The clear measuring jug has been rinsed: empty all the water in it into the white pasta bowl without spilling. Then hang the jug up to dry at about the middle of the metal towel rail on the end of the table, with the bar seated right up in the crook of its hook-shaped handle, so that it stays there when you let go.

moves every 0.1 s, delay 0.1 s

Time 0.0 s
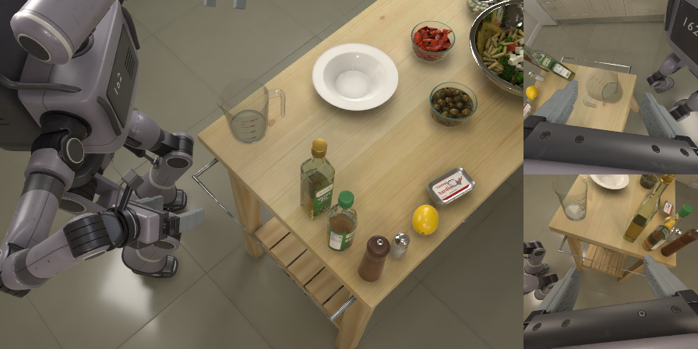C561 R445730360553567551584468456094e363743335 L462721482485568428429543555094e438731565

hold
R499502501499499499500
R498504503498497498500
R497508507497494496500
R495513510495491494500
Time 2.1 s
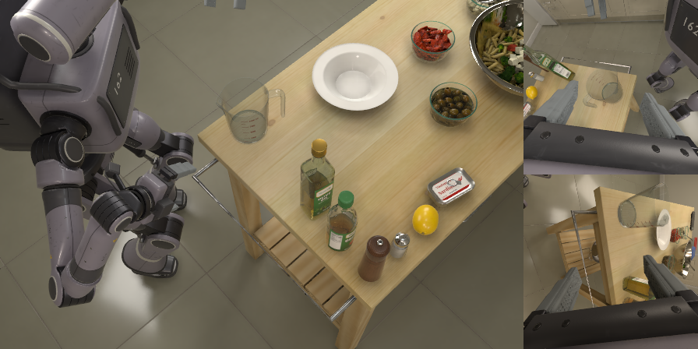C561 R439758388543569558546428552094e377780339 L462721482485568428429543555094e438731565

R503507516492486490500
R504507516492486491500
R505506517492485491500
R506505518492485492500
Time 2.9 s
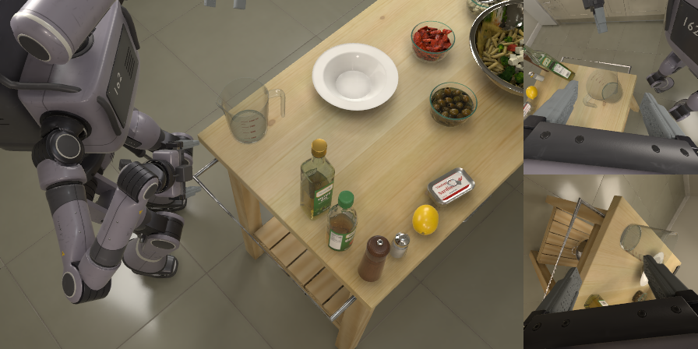C561 R445763403534576556499441581094e387775340 L462721482485568428429543555094e438731565

R516499525490485494500e540492518
R517497524490485495500e534484515
R518494524490485495500e532479515
R520493524490485494500e533479520
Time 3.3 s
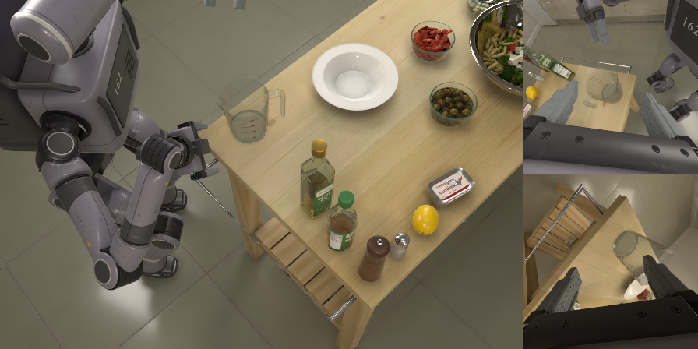C561 R453762414528582550475455586094e404771347 L462721482485568428429543555094e438731565

R522491524490484494500e530477520
R524489524490485495500e528470522
R526487524490485495500e526467523
R527486525490485494500e524469527
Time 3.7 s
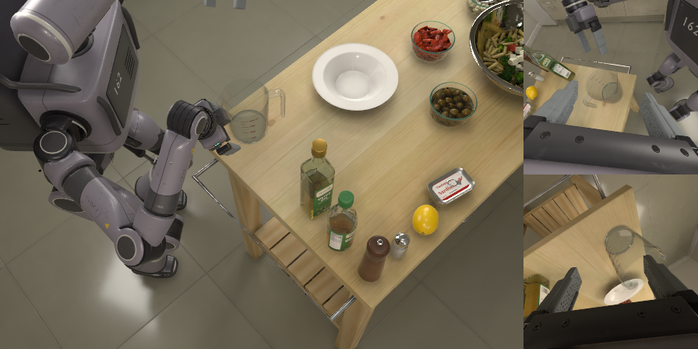C561 R463757424523588543453472583094e418760355 L462721482485568428429543555094e438731566

R527485523491486494500e520470527
R526484521492487495500e516469527
R521487517494490496500e512478523
R514491512496493497500
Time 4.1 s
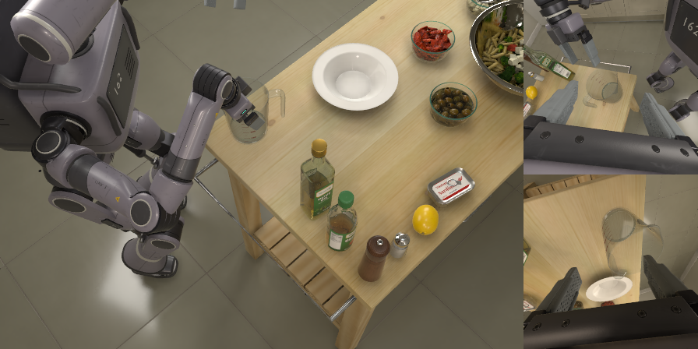C561 R474751433521592535435487574094e428746367 L462721482485568428429543555094e438731565

R508496506498496498500
R503499502
hold
hold
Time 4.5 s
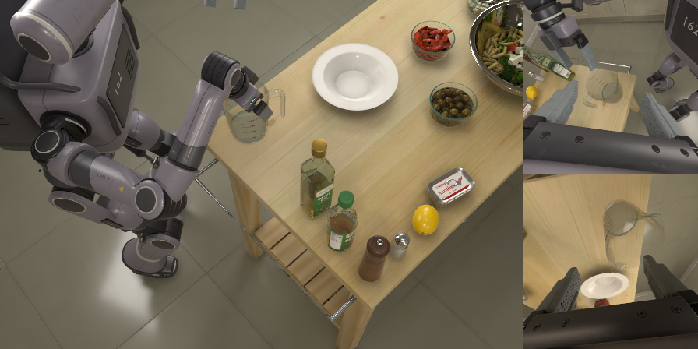C561 R477749436521592533430490571094e431742372 L462721482485568428429543555094e438731566

R502504501500501500478
R504509503500501500460
R507517506
R508522509499500501460
R508524509499500501468
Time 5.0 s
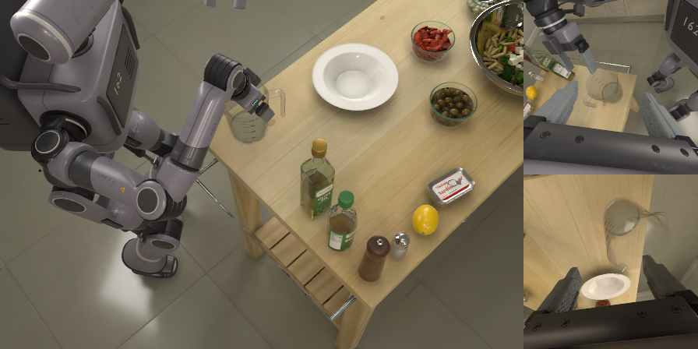C561 R479753437521592533431490572077e431745373 L462721482485568428429543555094e438731566

R507524508500500500483
R505523505500500500500
R503522504500500500479
R502520504
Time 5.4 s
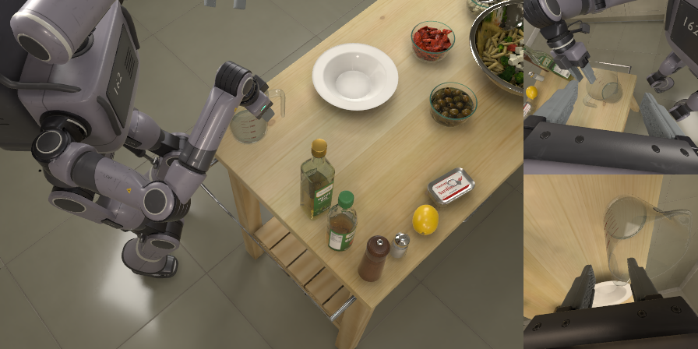C561 R482764440520593532431491572037e432750374 L462721482485568428429543555094e438731566

R502518503
R502514503
R501508502
R500504501
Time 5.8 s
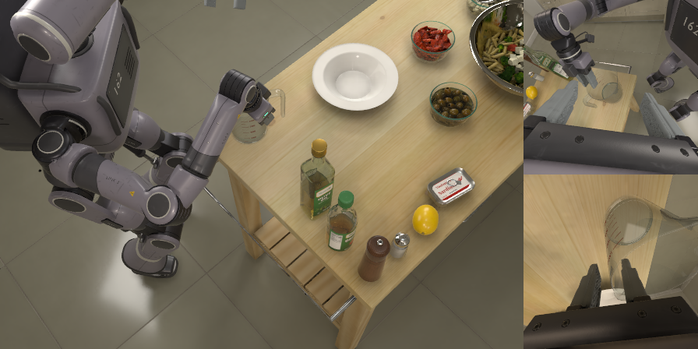C561 R483771442520593532431491572033e432754374 L462721482485568428429543555094e438731566

hold
hold
R500500500500500500467
hold
hold
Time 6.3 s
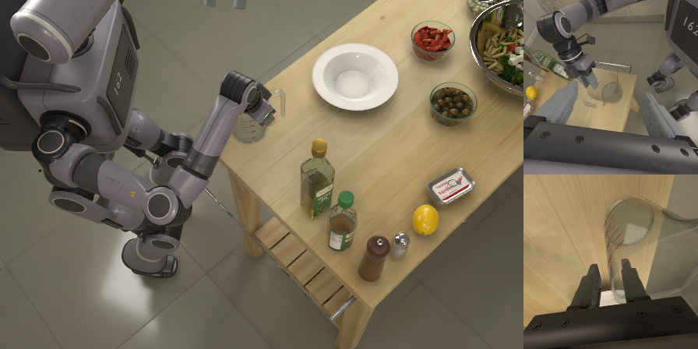C561 R483773442520593532431491572033e432755374 L462721482485568428429543555094e438731566

hold
hold
hold
hold
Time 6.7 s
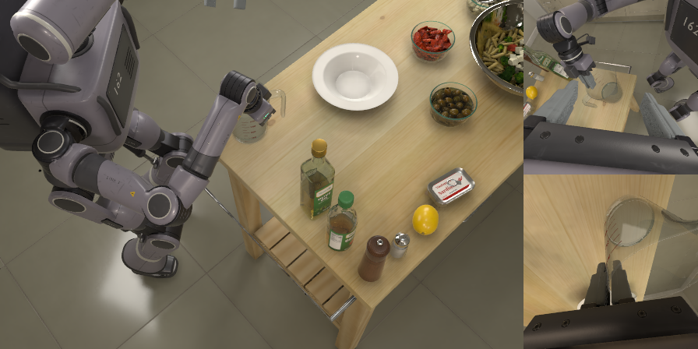C561 R484773442521593531431491572010e432755374 L462721482485568428429543555094e438731566

hold
R500496500
R500492500
R502485501501501500500
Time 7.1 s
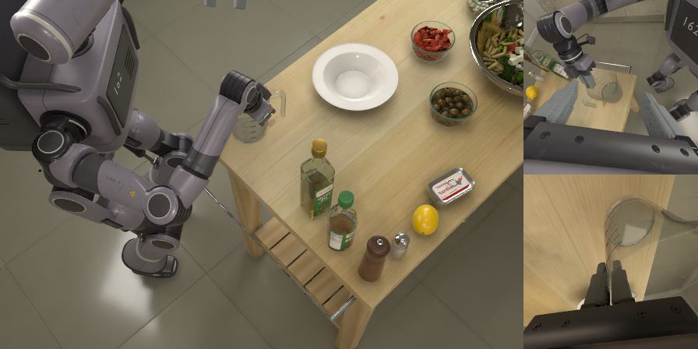C561 R484772442521593531431491572010e433754374 L462721482485568428429543555094e438731566

R504480502501501498500
R511475504501503495500
R519474507501505492500
R529474511502506489500e505482515
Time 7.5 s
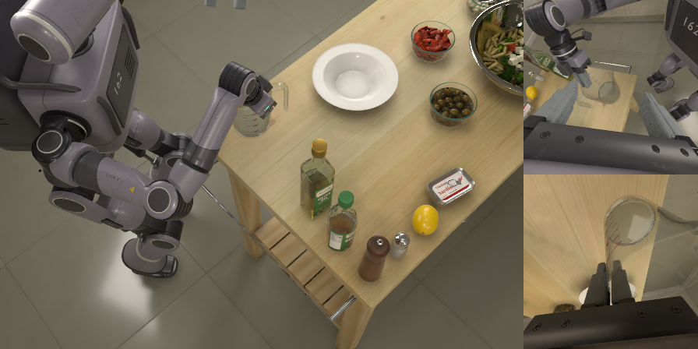C561 R486764442525592531433493574010e434750376 L462721482485568428429543555094e438731566

R535476514502507486500e504483515
R538476514502508484500
R539475514502509484500
R540476514502509484500
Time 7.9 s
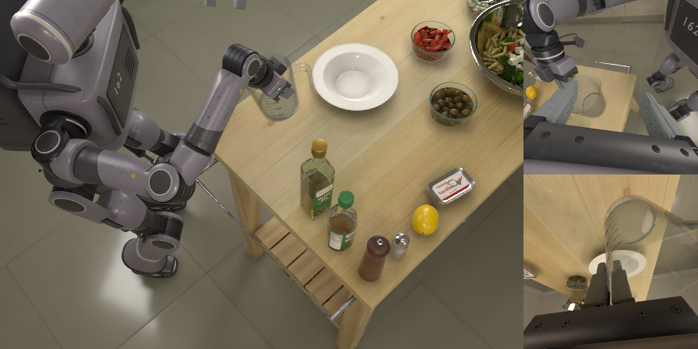C561 R500754447546584529441505580010e436743383 L462721482485568428429543555094e438731565

R540478514502508483500
R539484513501507483500
R539490511500507483500
R540497511499506482500
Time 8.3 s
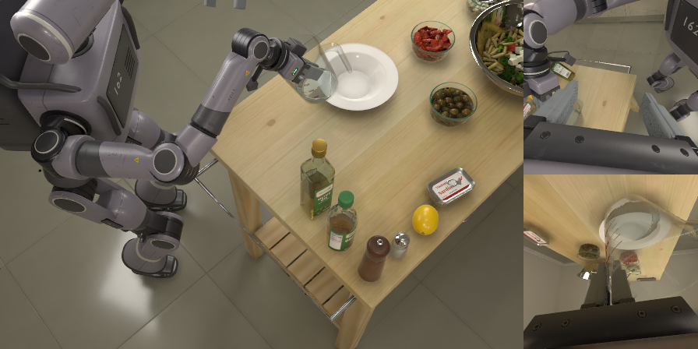C561 R518745453568570522454517587010e438740392 L462721482485568428429543555094e438731566

R540503510499505482500
R539506510499505482500
R538506510499505482500e503508523
R535504509498504483500e502507525
